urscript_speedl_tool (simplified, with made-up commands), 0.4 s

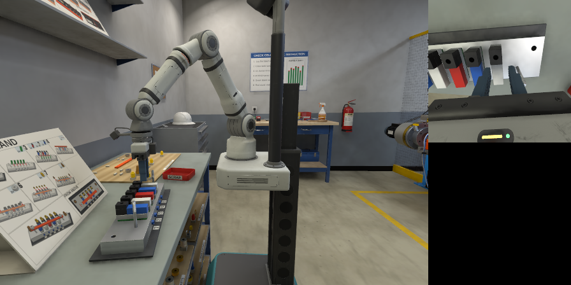R -242 244 739, 0 100 0, -10 0 99, 30. Base. Camera 347, 0 18 98, 100 2 0

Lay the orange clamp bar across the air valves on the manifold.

speedl(in_tool([0.053, 0.188, -0.057, 0.01, 0.01, -0.39]), a=5)
rq_move(184)
set_base([0.000, 0.000, 0.000])
